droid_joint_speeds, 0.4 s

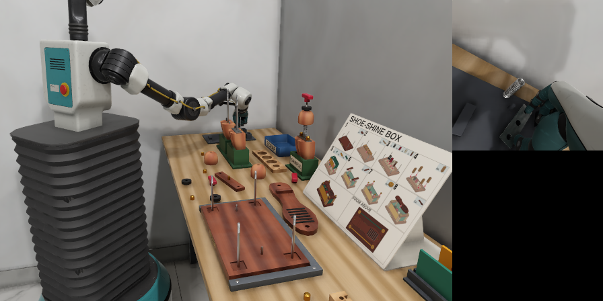R joints 55 11 52 32 -74 -43, 679 -266 25, 1 0 -100, 81 58 1, 23, tips 15 21 124, 15 75 126, 7 43 74, -10 40 66, -21 39 59. Torso joints 274. Base. Camera -837 -1165 536, 80 51 -33, 53 -84 -1

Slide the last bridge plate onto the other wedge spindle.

[-0.05, -0.01, 0.16, -0.08, -0.06, 0.16, 0.64, 0.000, -0.011, 0.002, 0.003, 0.005, 0.001, 0.000, 0.000, 0.000, 0.000, 0.000, 0.000, 0.000, 0.000, 0.000, 0.000, 0.000, 0.000, 0.000]
